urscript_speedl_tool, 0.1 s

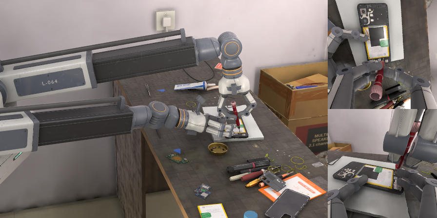R 210 845 1525, 94 26 21, 26 -14 -96, 60, tips 0 -39 137, 12 38 139, -12 38 139. L 233 801 1497, 16 99 1, 98 -16 -10, 1, tips 0 10 129, 12 -8 130, -12 -8 130. Camera 875, 0 46 89, 100 -1 0

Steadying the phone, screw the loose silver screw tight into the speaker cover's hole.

speedl(in_tool([0.000, 0.000, 0.000, 0.00, 0.00, 0.00]), a=5) # right
rq_move(131) # right
set_thumb([0.000, 0.000, 0.000]) # right
set_index([0.000, 0.000, 0.000]) # right
set_middle([0.000, 0.000, 0.000]) # right
speedl(in_tool([0.009, 0.002, 0.007, 0.00, 0.00, 0.00]), a=5) # left
rq_move(254) # left
set_thumb([0.000, 0.000, 0.000]) # left
set_index([0.000, 0.000, 0.000]) # left
set_middle([0.000, 0.000, 0.000]) # left
